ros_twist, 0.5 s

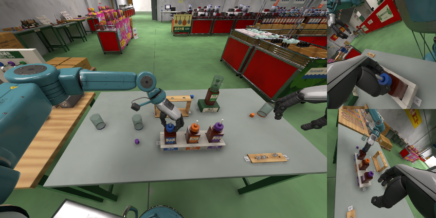R 437 -311 1093, 0 0 -100, 57 82 0, 44, tips 14 17 124, 24 76 125, 6 76 126. L 445 47 948, 0 0 -100, 15 99 0, 28, tips 15 -25 124, 23 -68 126, 6 -67 125. Base. Head 12 45. Camera 157 17 1341, 70 15 -70, 21 -98 0

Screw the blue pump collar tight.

right_twist: {linear: {x: 0.000, y: 0.000, z: 0.000}, angular: {x: 0.00, y: 0.00, z: 0.00}}
right_gripper: {position: 0.045}
right_thumb: {thumb_x: 0.000, thumb_y: 0.000, thumb_z: 0.000}
right_index: {index_x: 0.000, index_y: 0.000, index_z: 0.000}
right_middle: {middle_x: 0.000, middle_y: 0.000, middle_z: 0.000}
left_twist: {linear: {x: 0.001, y: -0.001, z: 0.000}, angular: {x: 0.00, y: 0.00, z: -1.86}}
left_gripper: {position: 0.013}
left_thumb: {thumb_x: 0.000, thumb_y: 0.000, thumb_z: 0.000}
left_index: {index_x: 0.000, index_y: 0.000, index_z: 0.000}
left_middle: {middle_x: 0.000, middle_y: 0.000, middle_z: 0.000}
cmd_vel: {linear: {x: 0.000, y: 0.000}, angular: {z: 0.000}}
head: {pan: 0.00, tilt: 0.00}
